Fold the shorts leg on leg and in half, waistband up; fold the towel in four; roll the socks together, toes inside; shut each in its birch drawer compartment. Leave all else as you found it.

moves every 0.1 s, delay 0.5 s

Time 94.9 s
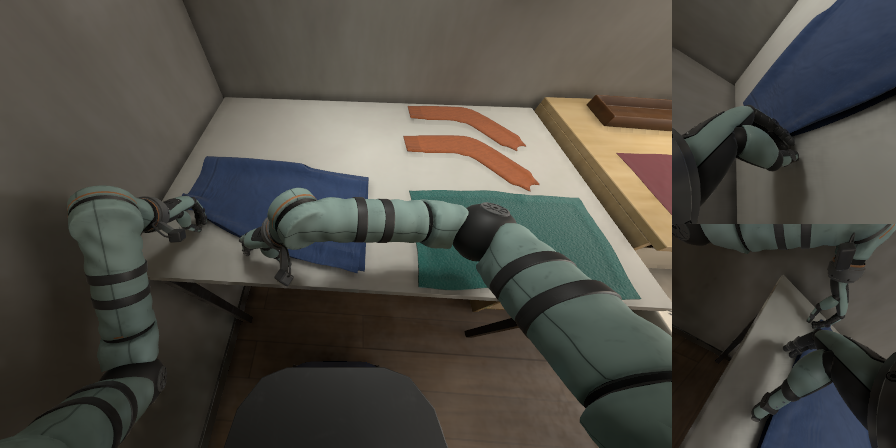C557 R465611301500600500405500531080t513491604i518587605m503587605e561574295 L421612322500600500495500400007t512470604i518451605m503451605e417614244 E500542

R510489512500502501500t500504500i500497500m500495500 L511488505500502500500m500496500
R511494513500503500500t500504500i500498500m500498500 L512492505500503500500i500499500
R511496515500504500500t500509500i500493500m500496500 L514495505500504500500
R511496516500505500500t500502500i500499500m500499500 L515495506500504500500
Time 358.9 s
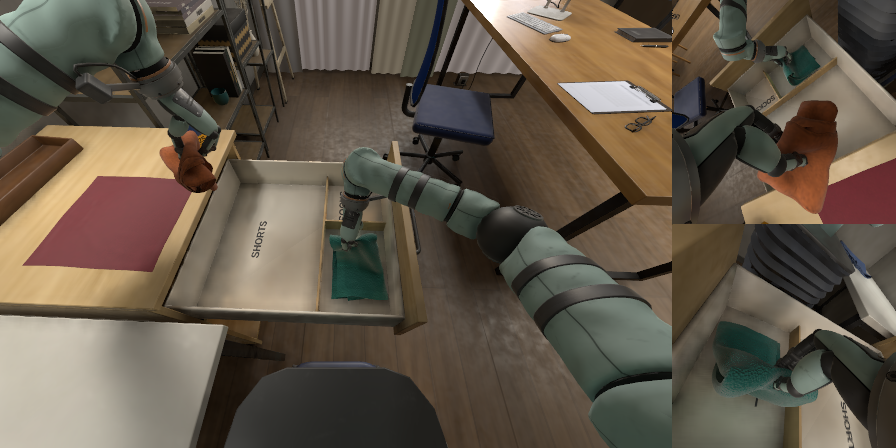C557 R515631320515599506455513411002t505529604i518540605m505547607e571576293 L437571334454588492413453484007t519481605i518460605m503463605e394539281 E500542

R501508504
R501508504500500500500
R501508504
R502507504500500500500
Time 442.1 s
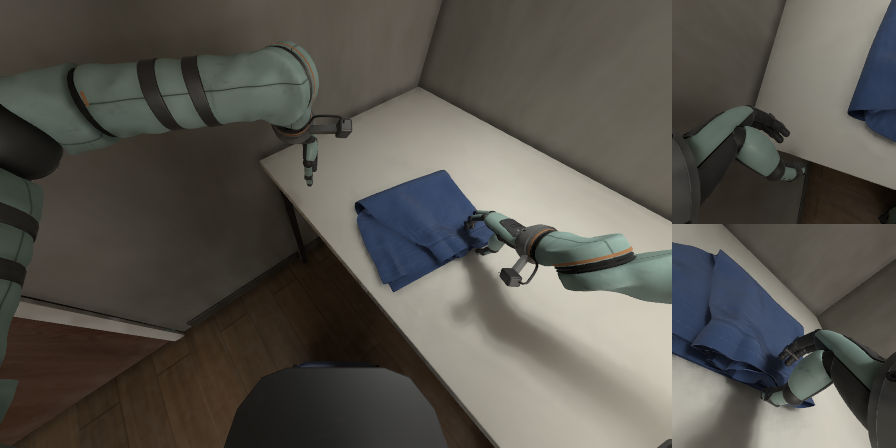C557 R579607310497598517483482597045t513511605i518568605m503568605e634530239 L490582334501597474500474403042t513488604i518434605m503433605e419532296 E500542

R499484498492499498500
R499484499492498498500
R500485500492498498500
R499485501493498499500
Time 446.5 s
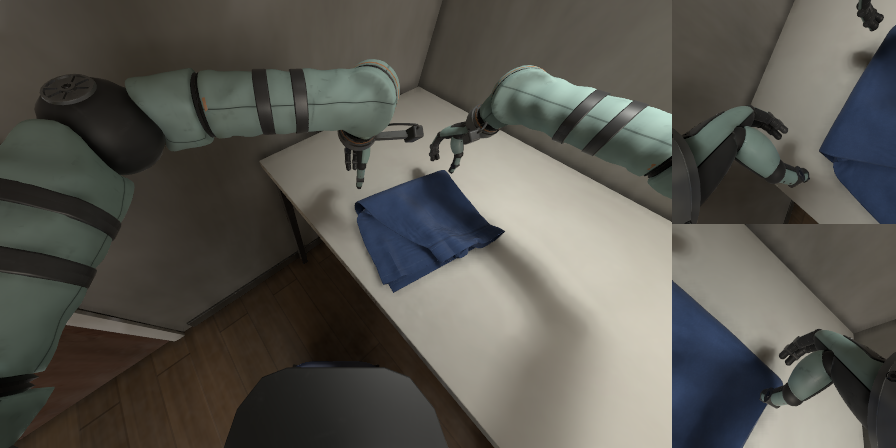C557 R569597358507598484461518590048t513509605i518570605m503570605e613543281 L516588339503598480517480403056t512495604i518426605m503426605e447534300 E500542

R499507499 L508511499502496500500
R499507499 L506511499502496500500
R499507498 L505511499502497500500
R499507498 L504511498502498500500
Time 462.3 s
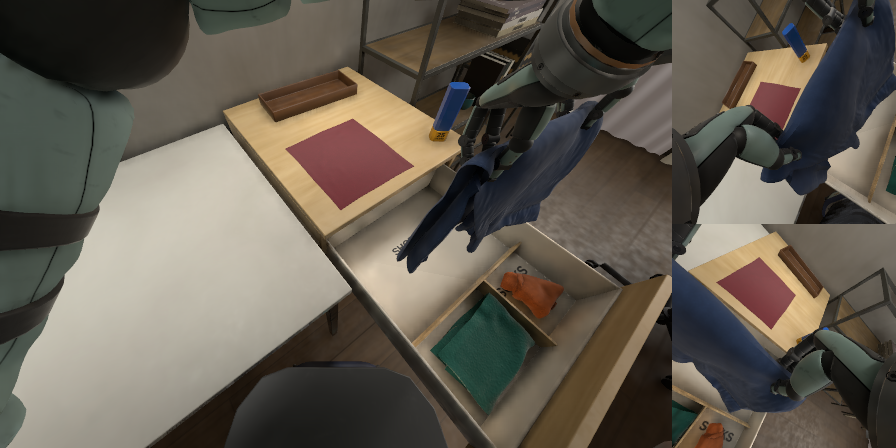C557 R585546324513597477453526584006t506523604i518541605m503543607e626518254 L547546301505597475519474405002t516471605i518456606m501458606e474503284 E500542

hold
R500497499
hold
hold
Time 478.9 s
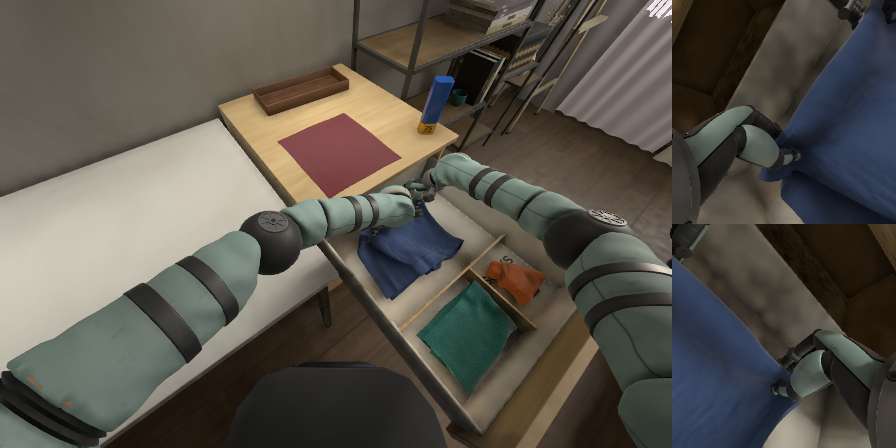C557 R564646364510598484443519580005t505523604i518540605m503543607e593572288 L529647338503598479543480412002t516471605i518456606m501458606e479570286 E500542

R499499498501500500500
Lm503512493
hold
hold
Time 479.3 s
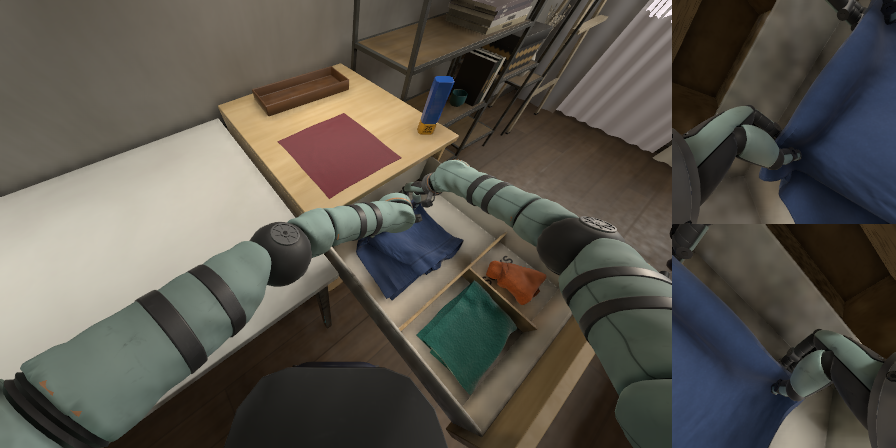C557 R563650365507599488443514581005t505523604i518540605m503543608e593574287 L528650338500599483543485411002t516471605i518456606m501458606e483572283 E500542

hold
L498497497
hold
hold
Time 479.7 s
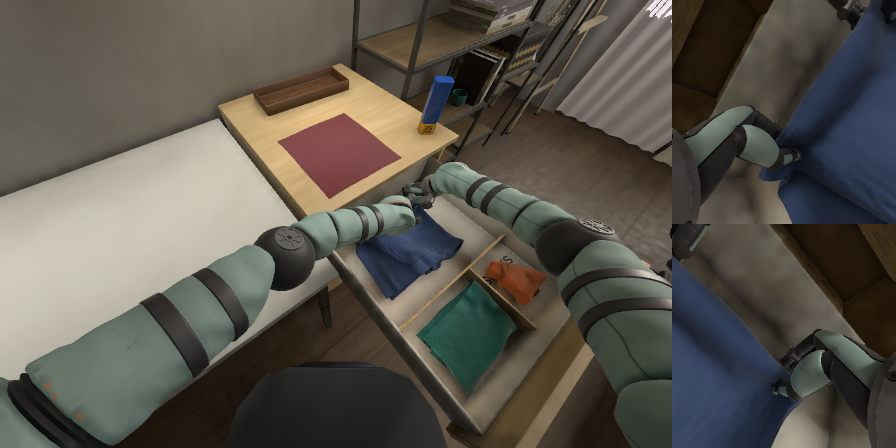C557 R563650365507599488443513581005t505523604i518540605m503543608e593575287 L528650338500599484543485411002t516471605i518456606m503457606e483573282 E500542

hold
Rt510532488i497483491m501488493 Lt501471486i497520490m501510494
Rt509517495i499498498m500501496 Lt499487495i499505497m500498498
R499498499t508499500i500516501m500515498 Lt497507499i500487500m500485499
Rt507491501i500520501m498516499 Lt497514500i499483500m501481499
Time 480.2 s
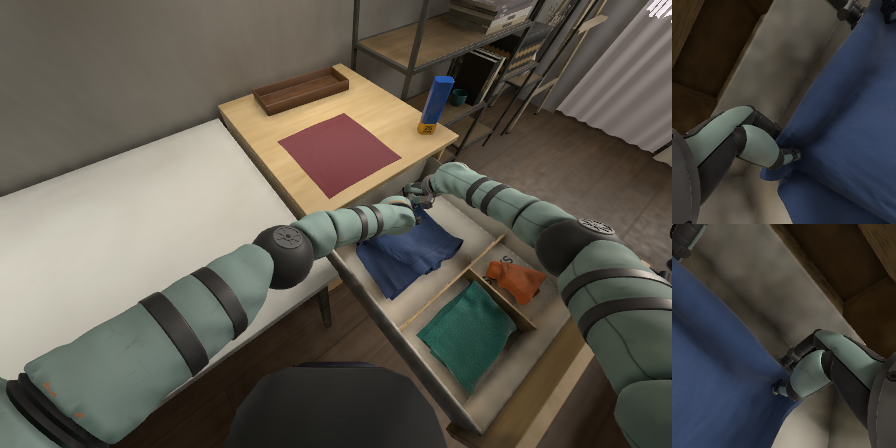C557 R563650365507599488443513581005t505523604i518540605m503543608e593575287 L528650338500599484543485411002t516471605i518456606m503457606e483573283 E500542

Rt507489500i499519499m499513498 Lt497516500i499482499m501482499
Rt504490500i499516498m500512498 Lt498513500i499485498m501490500
Rt501496500i499506499m500506499 Lt499505500i500494499
Rt499500500i500501500m500502500 Lt500501500i501500500
Lt500498500
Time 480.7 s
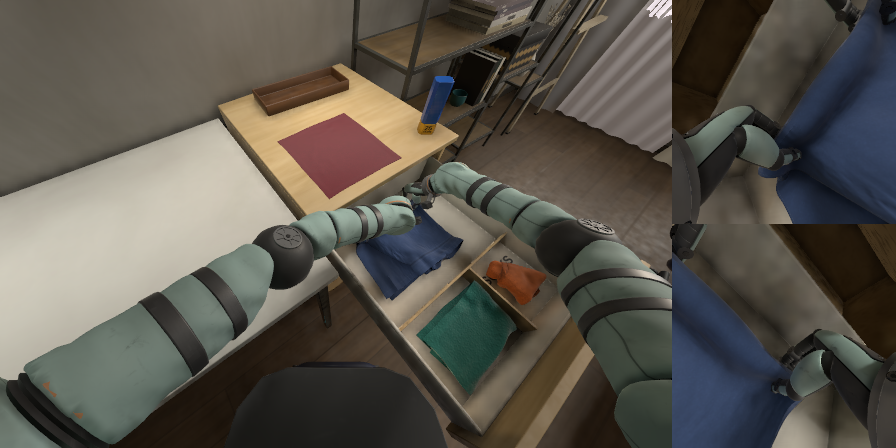C557 R563650365506599488443513581014t509524604i518549606m504552606e592575287 L528650338500599484543485411010t515473604i518450606m503450605e483573283 E500542

Li500503500m500501500
Ri500499500 L498497499
hold
hold
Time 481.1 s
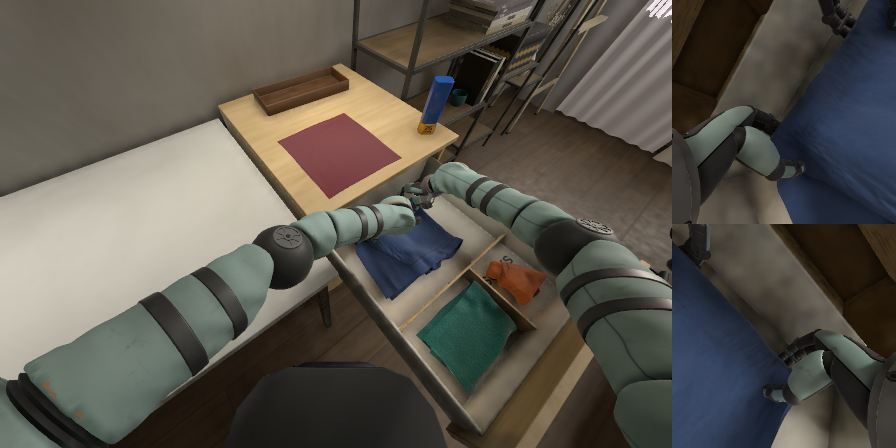C557 R563650365506599488443513581039t514514604i517566605m503565605e593575287 L528650338500599484543485411039t512487604i517434605m504436605e483573283 E500542

R499497499 L498498498
R498497499 L497498498
hold
hold
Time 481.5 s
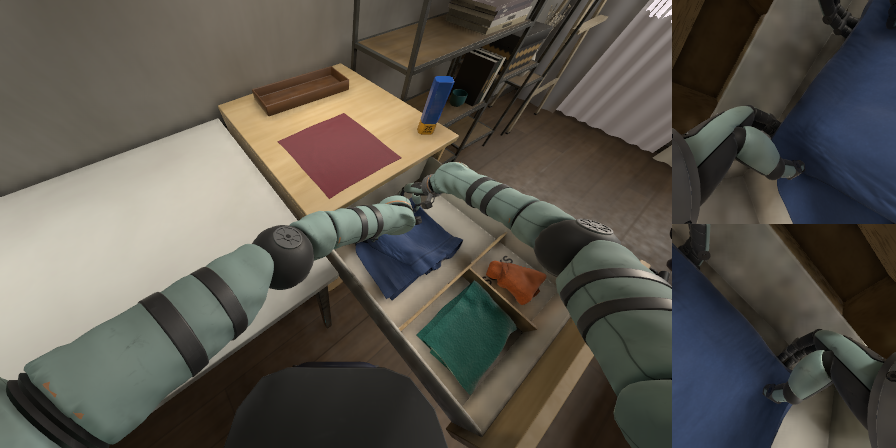C557 R563650365506599488443513581036t513515604i518564605m503564605e593575287 L528650338500599484543485411035t513485604i518437605m504437605e483573283 E500542

L498497499
R499495499 L498494499
R499490499 L497489499
R498486499501500501500 L496486499501499501500
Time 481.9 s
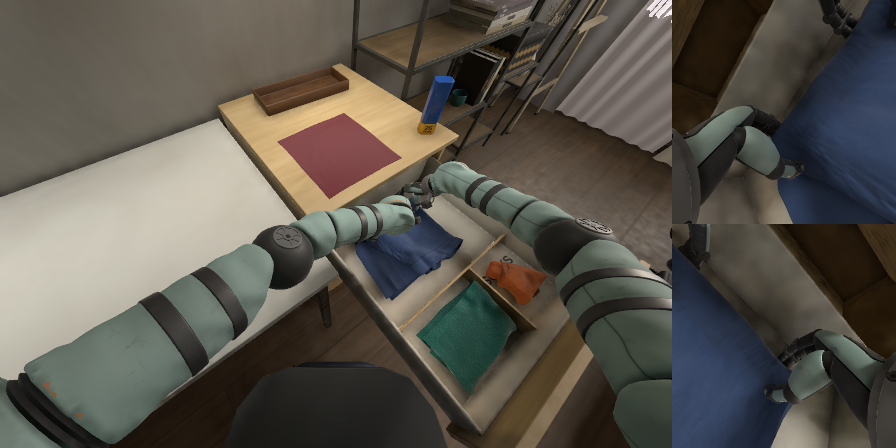C557 R563650365506599488443513581036t513515604i518564605m503563605e592575287 L528650338500599484543485411035t513485604i518437605m504437605e483573283 E500542

R498484499502500501500 L497485499502499501500
R499484498502500501500 L498485498502500501500
R500484497501500501500e507492500 L499484498
R501484497501500501500e508491500 L499484497501500501500
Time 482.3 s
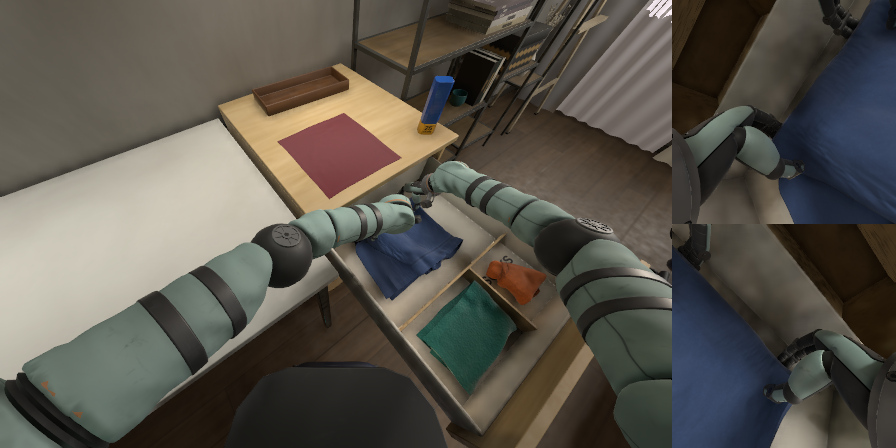C557 R563649365506599488443513581036t513515604i518564605m503563605e593574287 L528648339500599484543486411035t513485604i518437605m504437605e481572284 E500542

R501484497502500501500 L500484496502500502500
R501485495501500501500 L501484496
R502484494 L502485494e501490502
R503485493 L502486493
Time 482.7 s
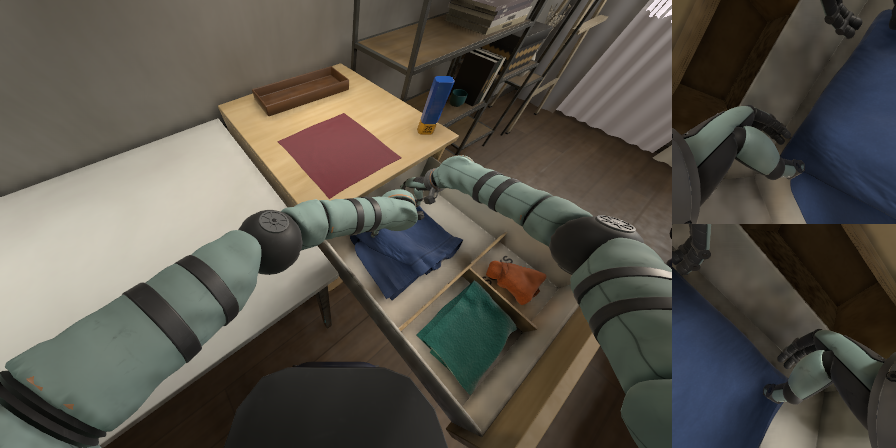C557 R563643365505599491443510581036t513515604i518564605m503563605e597570286 L527643339498599486544488411035t513485604i518437605m504437605e478568288 E500542

R504486492498500499500 L503486492498501499500
R505487491497500498500 L505487491497501498500
R505488489497500497500 L506487490497501498500
R507488488497500497500 L506488488496501498500
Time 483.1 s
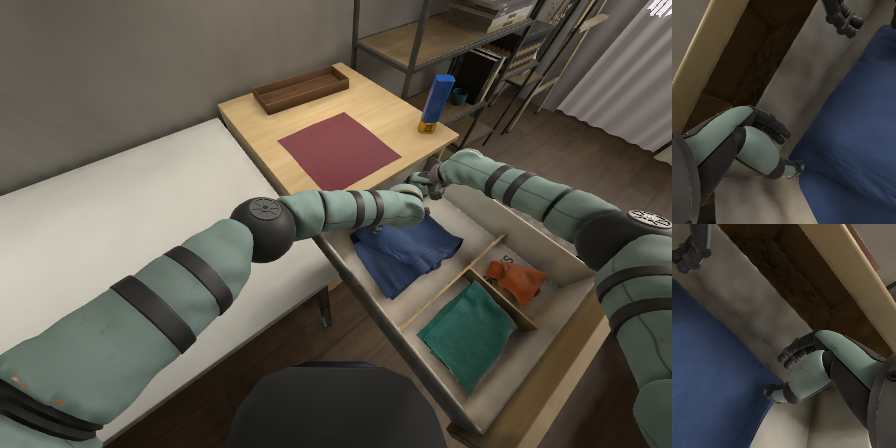C557 R564636364503600492443508582036t513515604i518564605m503563605e602566285 L528636337496599488544491411035t513485604i518437605m504437605e477564290 E500542

R508487487497500498500 L507488487496501497500
R507487487496500498500 L507487487496501497500
R506487488496500498500 L506486487497501498500
R506486489497500498500 L506486488497501498500
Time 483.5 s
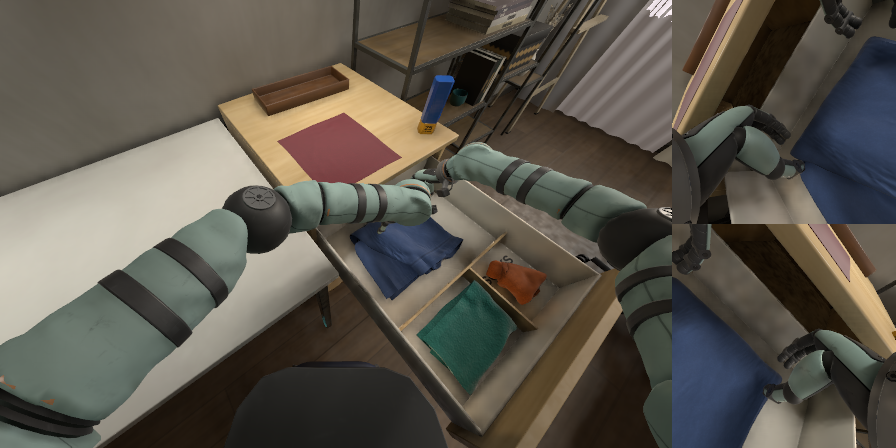C557 R566632360506599489443513581036t513515604i518564605m503563605e606562283 L531631334498599485543487411035t513485604i518437605m504437605e475561291 E500542

R505485490497500498500 L505486490497501498500
R504485491497500498500 L504485492497501498500
R504485492498500498500 L504485492
R503484492498500498500 L503485492498501499500
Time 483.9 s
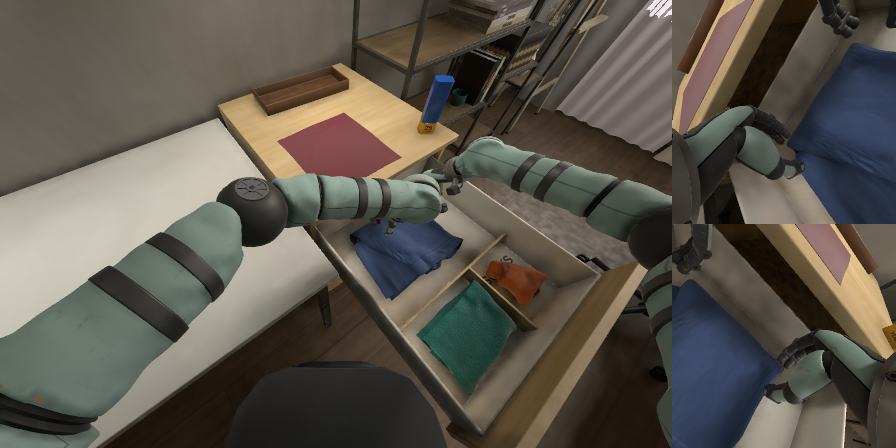C557 R570627355509598484444518581036t513515604i518564605m503563605e611557281 L534626328502598480541481411035t513485604i518437605m504437605e474558293 E500542

R504484493498500498500 L503484492498501498500
R503484493498500499500 L503484493498501498500
R503484493498500499500 L503484493498501498500
R503484494498500498500 L503484494498501498500
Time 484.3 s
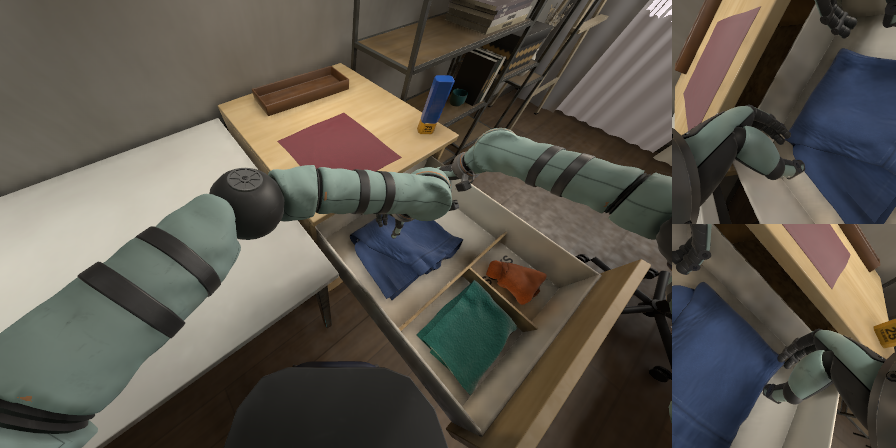C557 R572621351512597480444523580036t513515604i518564605m503563605e614553279 L537621325504597476539476411035t513485604i518437605m504437605e474555294 E500542

R503484494 L502484494498501499500
R502484494498500499500 L502485494498501499500
R502485495498500499500 L502485495499501499500
R502485495498500499500 L502485495499502498500
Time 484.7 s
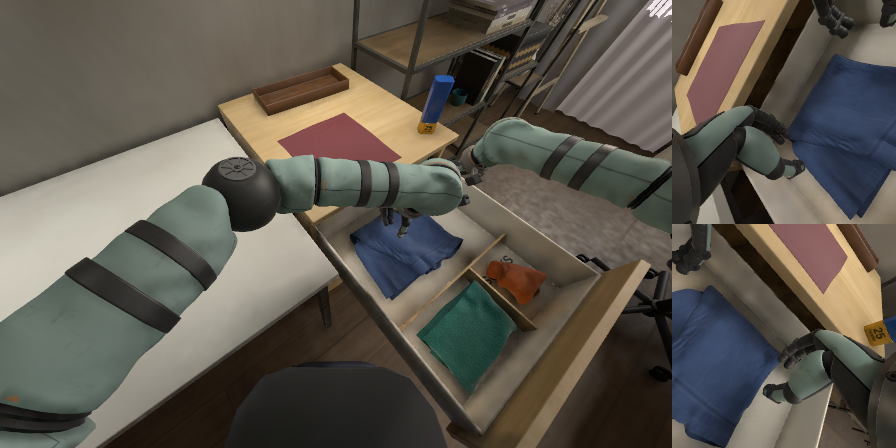C557 R574615348514596478445526579036t513515604i518564605m503563605e616549277 L539614322506596473537473411035t513485604i518437605m504437605e473551295 E500542

R501485495499500498500 L501485495498502498500
R500485496499500498500 L501485496
R501485497498500499500 L501485496499501499500
R501485497 L501485496498501499500
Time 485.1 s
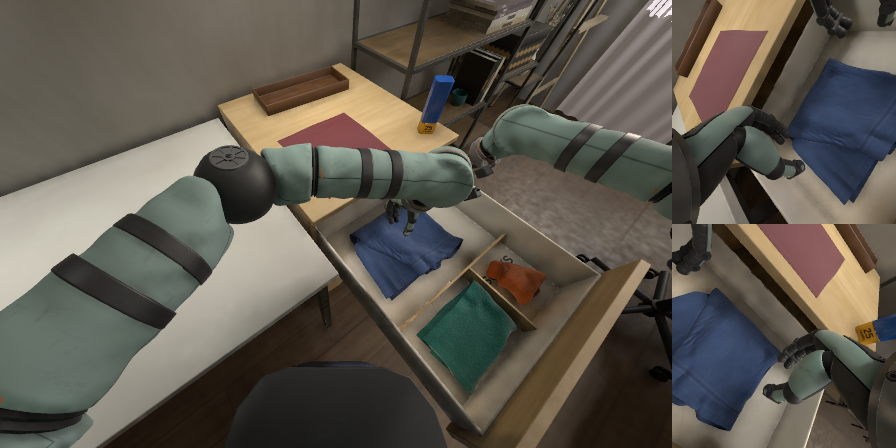C557 R576608346516596475446530578036t513515604i518564605m503563605e617545276 L540608320507595470535470411035t513485604i518437605m504437605e473548295 E500542

R501485497499500499500 L500485497498501499500
R500488497499500499500 L500488498
L499494499500500499500
R499497499
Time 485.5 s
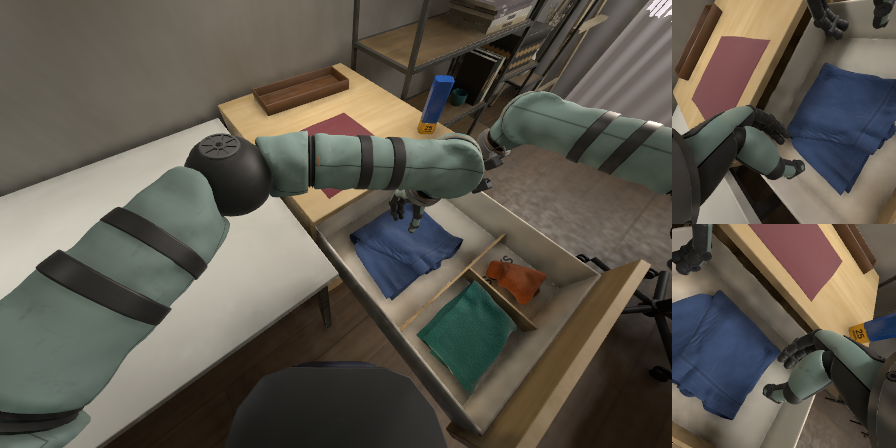C557 R577603345518595473446532578036t513515604i518564605m503563605e618542276 L542602318509594468532467411035t513485604i518437605m504437605e472545296 E500542

L499498499
hold
R499498498 L494495497501502500500
R497496496 L484489496501504500500
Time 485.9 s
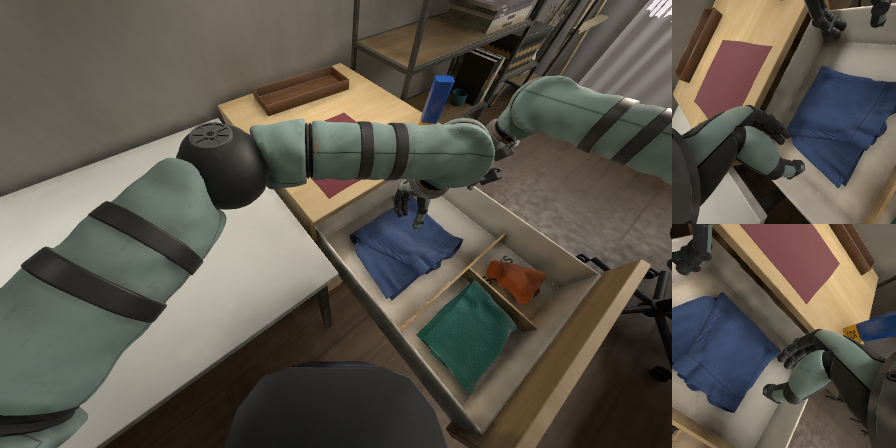C557 R577598344519594472446534577036t513515604i518564605m503563605e618540275 L542598318509594466531465412035t513485604i518437605m504437605e471542296 E500542

R496495496501501500500 L477485495502506500500
R496495496 L475484494502507500500
R496495496501501501500 L475484494502508500500
R496495495501502501500 L475484495502508500500
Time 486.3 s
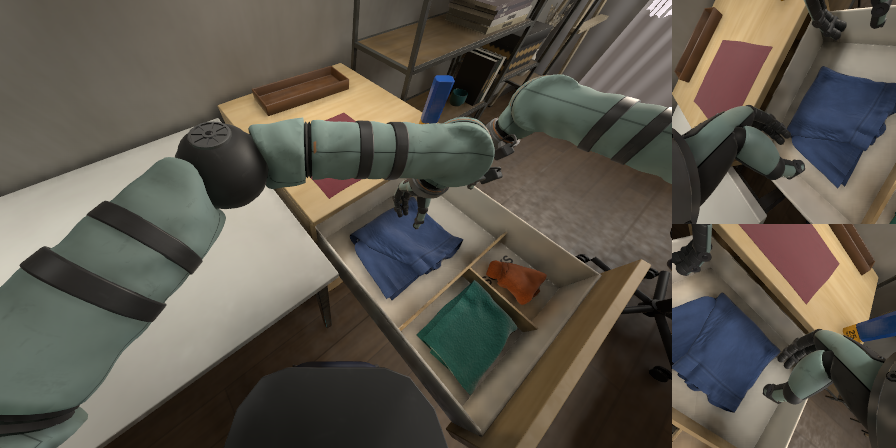C557 R577598344519594472446534577036t513515604i518564605m503563605e618540275 L541597317509594467530466411035t513485604i518437605m504437605e470542296 E500542

R496495495501502500500 L475484495501508501500
R496495495501501500500 L474484495501508501500
R496495496502501501500e500497500 L472485496502508500500
R495495495e500497500 L470486496502508500500
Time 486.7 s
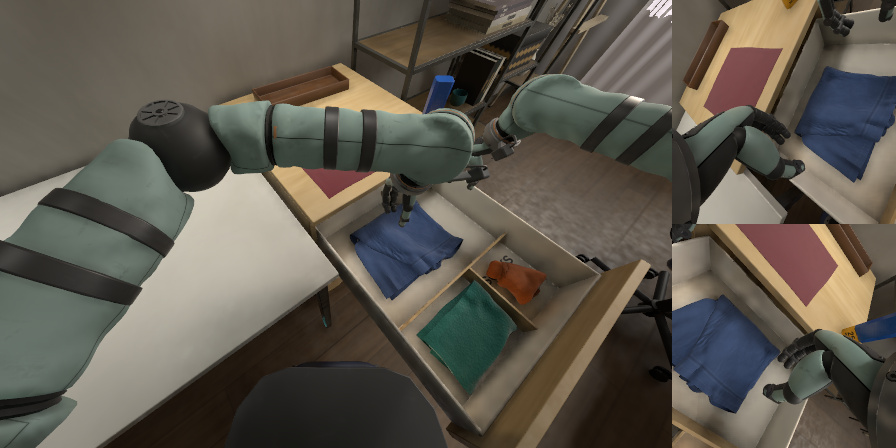C557 R576597343518595473447533578036t513515604i518564605m503563605e619539274 L531591316506595469520469407035t513485604i518437605m504437605e458537299 E500542

R495494495501502501500e500498500 L469488496502509500500
R495494495501502501500 L468489497503509501500
R495494495502501500500 L468491497502509501500
R496494495502501500500 L467493497501510500500e464510494
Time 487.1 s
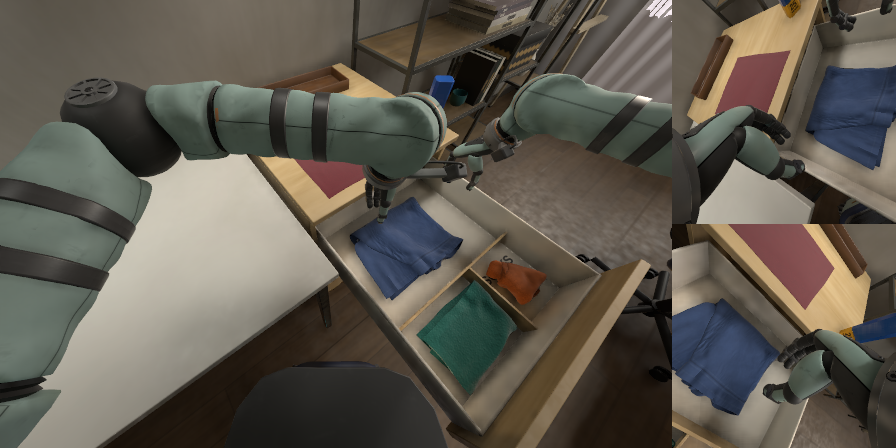C557 R574596341516595474449530580036t513515604i518564605m503563605e620537273 L519585314503596472509472404035t513485604i518437605m504437605e445534300 E500542

R496494495501502501500 L466494497501511499500
R494495494501502501500 L465494498501511500500
R494494494501502501500 L465494499501510500500
R495494494501501501500 L464495499501511500500
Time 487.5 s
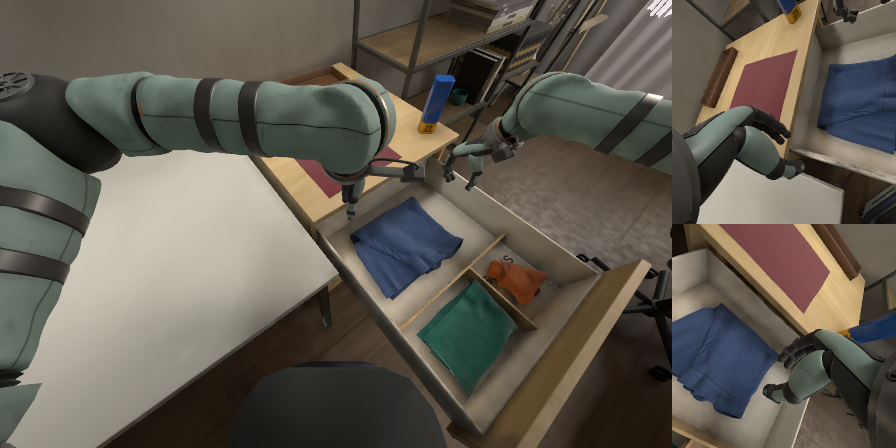C557 R573594339515596476450528582036t513515604i518564605m503563605e621536271 L506581313499597476496476403035t513485604i518437605m504437605e430533299 E500542

R496494495502501500500 L464495499501511500500
R495494495502502500500 L465496500501511500500
R495494495501502501500 L465496501501510499500e468513477
R496495495501501501500 L465496501501510499500
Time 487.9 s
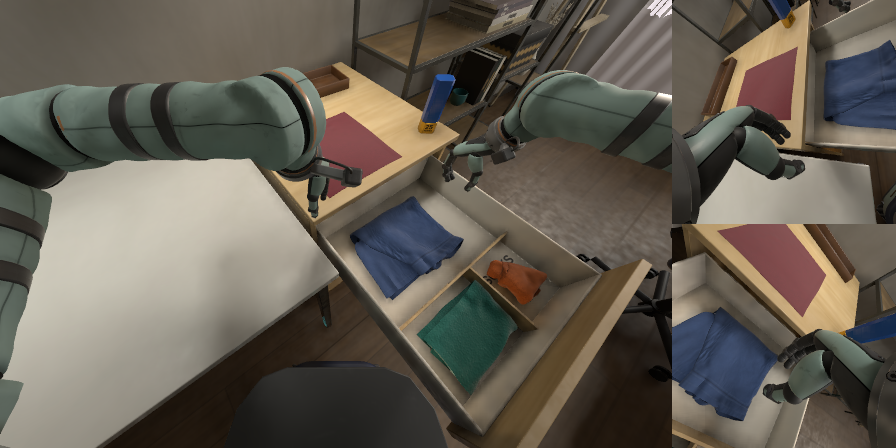C558 R571592337513597477452526584036t513515604i518564605m503563605e622535270 L491578312496598478479478405035t513485604i518437605m504437605e413536294 E500542

R496495495501501501500 L466496501501510500500
R496495495501502501500 L467496502501510500500
R496495495502502500500 L468496502502510500500
R496495495 L468497502502509500500
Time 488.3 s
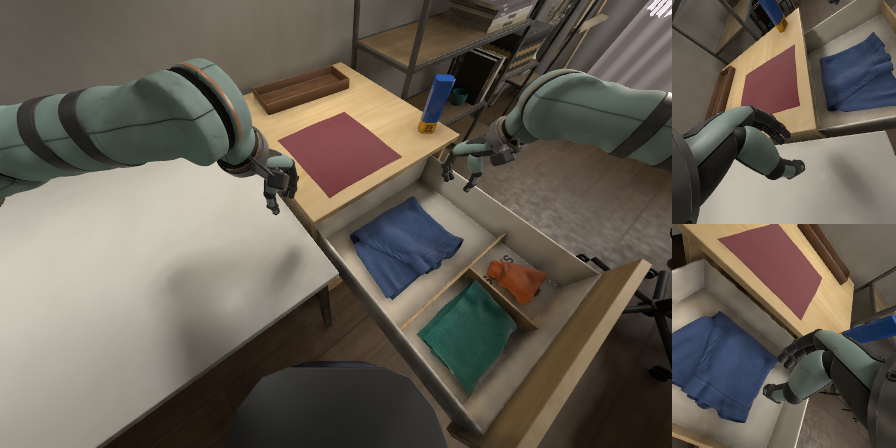C557 R569590336512597479454524586036t513515604i518564605m503563605e623534269 L475577313494598481464480409035t513485604i518437605m504437605e397541284 E500542

R496495495501501501500 L469498502501509500500
R496495496501501501500 L470498503501509500500
R497496496501501501500 L471498503501508500500
R497496496501501501500 L472497503501508500500
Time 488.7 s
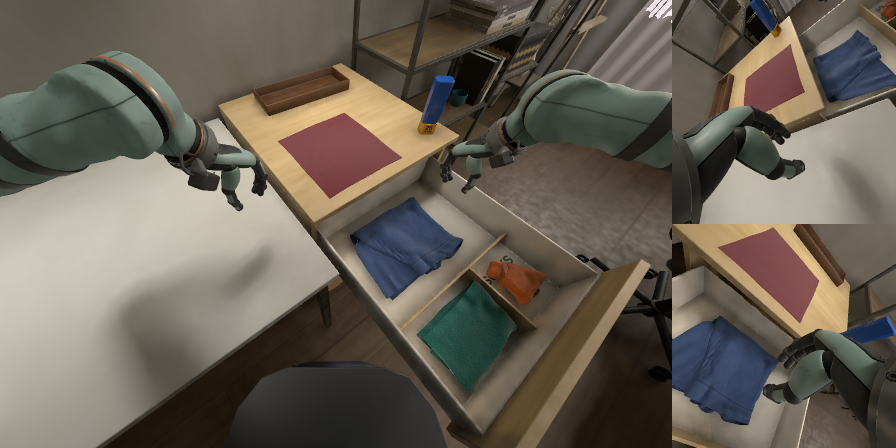C557 R567589334510598481456521587036t513515604i518564605m503563605e623533268 L460576314492598485450483415035t513485604i518437605m504437605e385543272 E500542

R497495496501502501500 L473498503501508500500
R497495496 L473498503501508499500e493502485
R498496496501501500500 L478498502501506500500
hold
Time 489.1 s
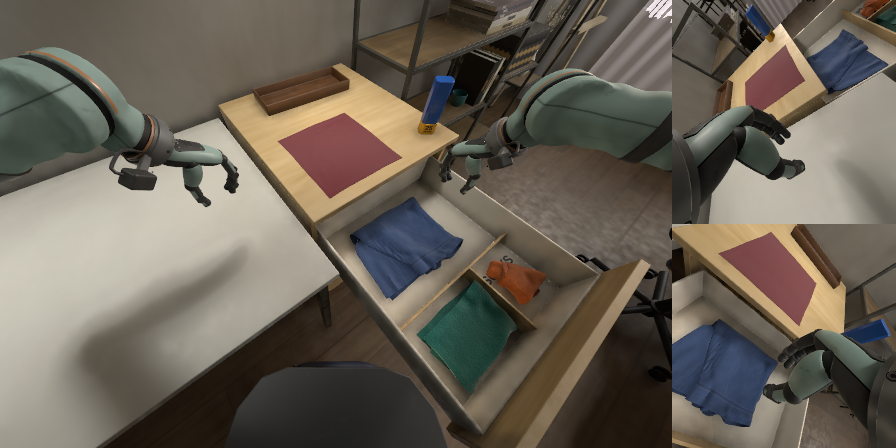C557 R566587333509598483457519588036t513515604i518564605m503563605e624532267 L447576316491599488439484422035t513485604i518437605m504437605e378542261 E500542

L498499499500501500500
hold
hold
hold
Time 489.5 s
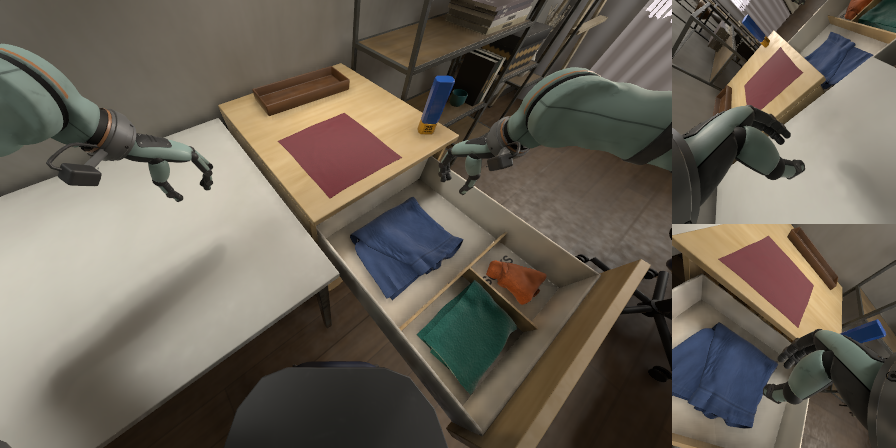C557 R565586331508598484459518589036t513515604i518564605m503563605e624531266 L436575318490599490431486429035t513485604i518437605m504437605e374541254 E500542

hold
R500499499 L501498499
R501499499 L502499500
L502500500
hold
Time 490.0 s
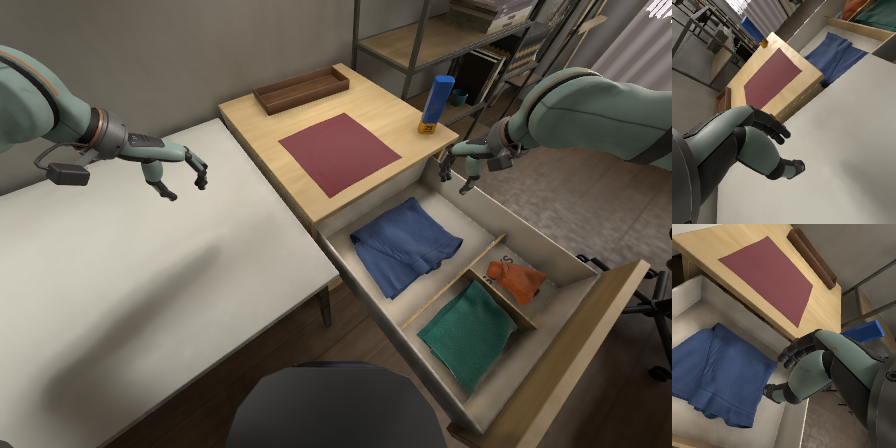C557 R564586331508598484459518589036t513515604i518564605m503563605e624531266 L435576318490599490430486430035t513485604i518437605m504437605e374541253 E500542

hold
R500499499
B496497501
B487492504
B477485507
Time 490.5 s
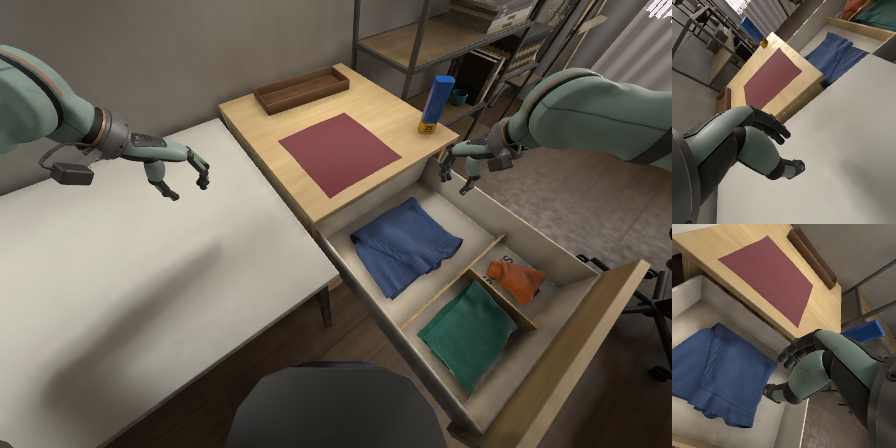C557 R565586331508598484459518589036t513515604i518564605m503563605e624531266 L436576318490599490430486430035t513485604i518437605m504437605e374541254 E500542

B468478510
B460473512
B454469514
B450466516
B448465516
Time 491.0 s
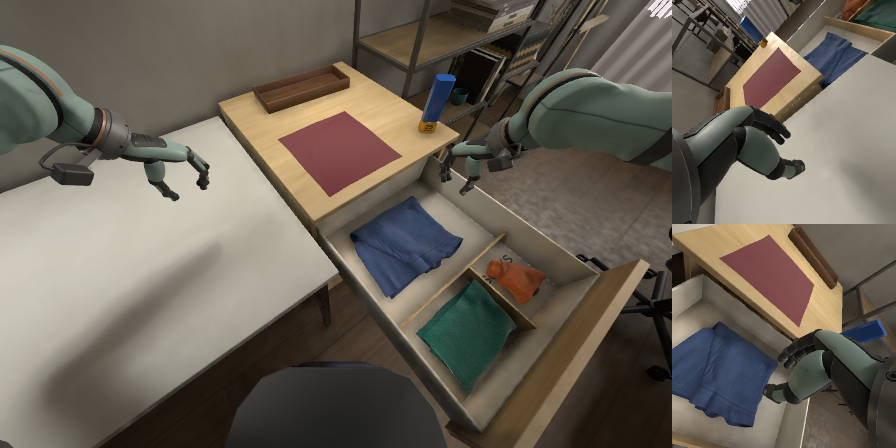C558 R565586330508598483459518589036t513515604i518564605m503563605e626531263 L436576317491599490430486430035t513485604i518437605m504437605e376541249 E500542

B448465516
B450465516
B454468514
B460473512
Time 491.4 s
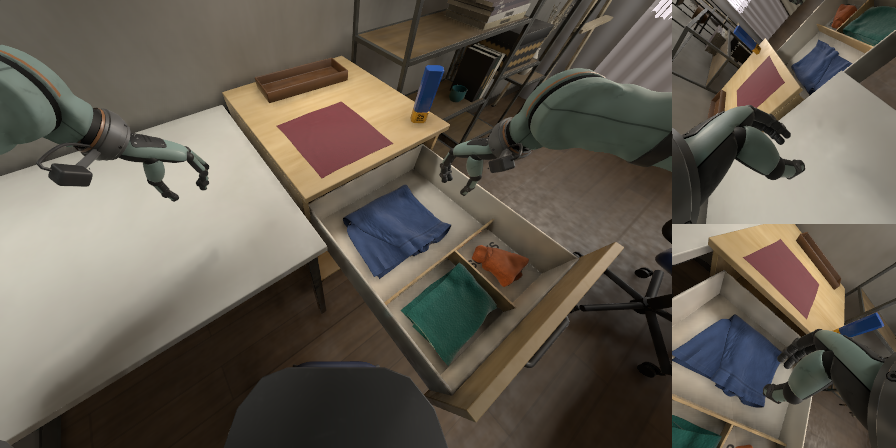C557 R565586331508598484459518589036t513515604i518564605m503563605e626531264 L436576318490599490430486430035t513485604i518437605m504437605e376541250 E500542

B468479510
B477484508
B486491504
B494496502
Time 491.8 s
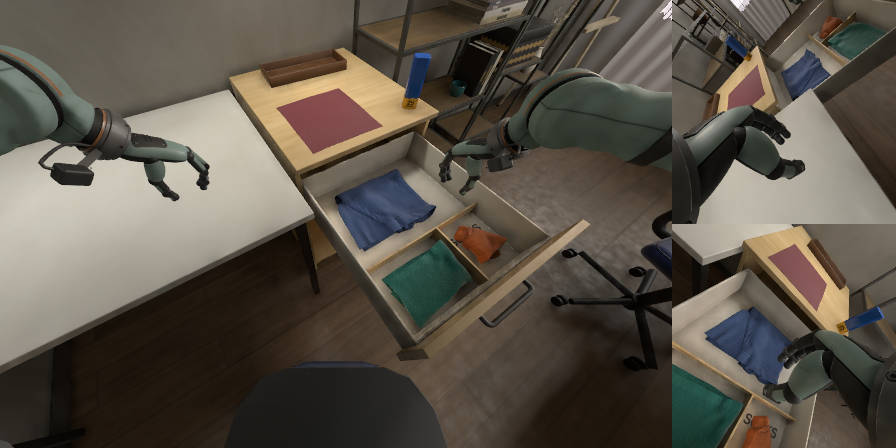C557 R565586332508598484459518589036t513515604i518564605m503563605e626532265 L436576318490599490430486430035t513485604i518437605m504437605e375542251 E500542

B494492502
B487482505
B478472508
B470464510
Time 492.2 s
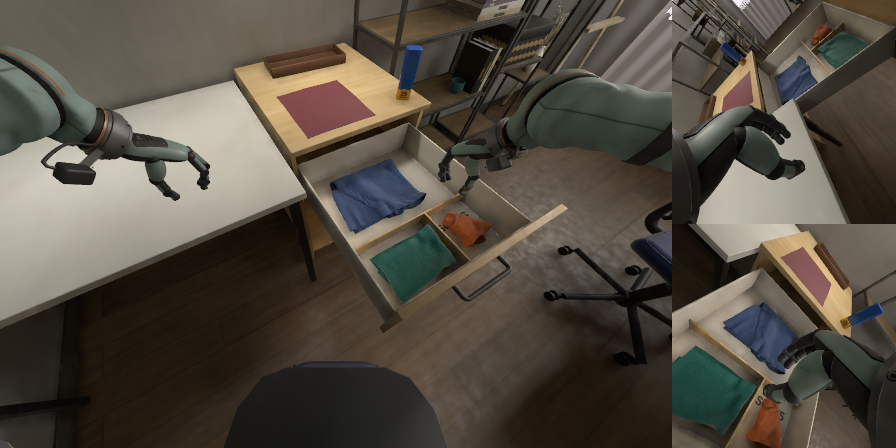C557 R564586332508598484459518589036t513515604i518564605m503563605e624532267 L436576319490599490430486430035t513485604i518437605m504437605e374542255 E500542

B465457512
B463454513
B462453513
B463454513
